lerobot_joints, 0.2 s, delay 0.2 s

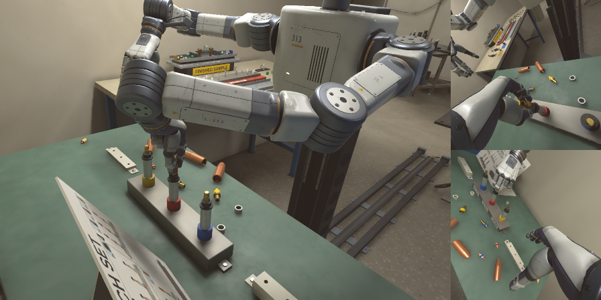R joints 70 82 -58 124 87 -65 12, 465 -302 231, 0 0 -100, 86 50 0, 96, tips 15 -12 123, 21 106 124, 4 106 125, -13 107 122, -28 104 102. L joints 78 6 -65 49 102 -105 -94, 578 11 154, 0 0 -100, 76 65 0, 12, tips 16 -33 124, 24 -59 125, 6 -60 125, -10 -43 56, -22 -42 50. Torso joints 692. Base. Camera 879 488 502, -60 -64 -48, -75 66 7
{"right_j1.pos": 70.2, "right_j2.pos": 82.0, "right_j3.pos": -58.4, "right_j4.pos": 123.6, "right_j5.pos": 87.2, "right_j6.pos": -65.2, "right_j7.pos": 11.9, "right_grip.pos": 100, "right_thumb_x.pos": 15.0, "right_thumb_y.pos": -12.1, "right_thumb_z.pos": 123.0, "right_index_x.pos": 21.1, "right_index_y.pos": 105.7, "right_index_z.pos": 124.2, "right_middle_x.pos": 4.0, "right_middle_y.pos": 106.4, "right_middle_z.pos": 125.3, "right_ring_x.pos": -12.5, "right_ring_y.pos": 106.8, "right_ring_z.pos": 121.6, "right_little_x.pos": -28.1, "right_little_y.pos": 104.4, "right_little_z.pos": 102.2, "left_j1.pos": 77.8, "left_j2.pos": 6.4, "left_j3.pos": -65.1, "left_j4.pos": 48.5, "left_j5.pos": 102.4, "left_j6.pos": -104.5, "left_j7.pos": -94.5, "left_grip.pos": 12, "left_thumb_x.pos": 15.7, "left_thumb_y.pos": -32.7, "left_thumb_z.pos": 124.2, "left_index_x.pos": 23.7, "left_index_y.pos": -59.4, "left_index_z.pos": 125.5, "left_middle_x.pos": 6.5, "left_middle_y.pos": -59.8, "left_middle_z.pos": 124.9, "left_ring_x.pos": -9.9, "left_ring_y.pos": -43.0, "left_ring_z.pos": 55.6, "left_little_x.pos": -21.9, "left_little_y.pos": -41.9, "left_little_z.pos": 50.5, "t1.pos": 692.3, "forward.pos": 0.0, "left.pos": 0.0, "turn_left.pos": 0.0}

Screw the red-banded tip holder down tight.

{"right_j1.pos": 70.4, "right_j2.pos": 81.9, "right_j3.pos": -58.2, "right_j4.pos": 123.6, "right_j5.pos": 87.4, "right_j6.pos": -65.5, "right_j7.pos": 12.0, "right_grip.pos": 100, "right_thumb_x.pos": 14.9, "right_thumb_y.pos": -12.0, "right_thumb_z.pos": 123.1, "right_index_x.pos": 21.1, "right_index_y.pos": 105.6, "right_index_z.pos": 124.3, "right_middle_x.pos": 3.9, "right_middle_y.pos": 106.3, "right_middle_z.pos": 125.3, "right_ring_x.pos": -12.6, "right_ring_y.pos": 106.7, "right_ring_z.pos": 121.6, "right_little_x.pos": -28.2, "right_little_y.pos": 104.3, "right_little_z.pos": 102.2, "left_j1.pos": 73.5, "left_j2.pos": 17.7, "left_j3.pos": -63.6, "left_j4.pos": 68.4, "left_j5.pos": 99.8, "left_j6.pos": -85.9, "left_j7.pos": -61.5, "left_grip.pos": 22, "left_thumb_x.pos": 15.8, "left_thumb_y.pos": -28.0, "left_thumb_z.pos": 124.3, "left_index_x.pos": 24.0, "left_index_y.pos": -63.8, "left_index_z.pos": 125.5, "left_middle_x.pos": 6.5, "left_middle_y.pos": -64.4, "left_middle_z.pos": 124.9, "left_ring_x.pos": -10.3, "left_ring_y.pos": -42.4, "left_ring_z.pos": 55.8, "left_little_x.pos": -21.4, "left_little_y.pos": -41.5, "left_little_z.pos": 50.7, "t1.pos": 690.5, "forward.pos": -0.1, "left.pos": 0.0, "turn_left.pos": 0.0}
